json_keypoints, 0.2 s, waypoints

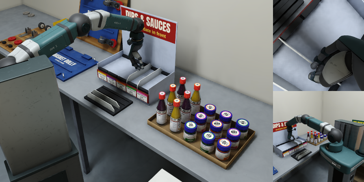R 184 -643 125, -58 -15 -80, 78 18 -60, 4, tips 15 33 124, 22 52 122, 6 52 121. Base. Camera -999 79 963, 70 -41 -58, -52 -85 -3
{"arm": {"points": [253.8, -625.6, 220.3, 174.4, -645.2, 131.8, 193.1, -640.9, 117.3], "thumb": [14.6, 32.9, 124.0], "index": [22.2, 51.6, 122.1], "middle": [5.7, 52.2, 121.1]}, "base": [0.0, 0.0, 0.000]}

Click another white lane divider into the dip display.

{"arm": {"points": [250.3, -628.4, 207.4, 163.3, -648.7, 124.5, 196.7, -640.9, 98.6], "thumb": [14.7, 32.8, 124.0], "index": [24.2, 71.6, 128.1], "middle": [7.7, 71.2, 129.1]}}
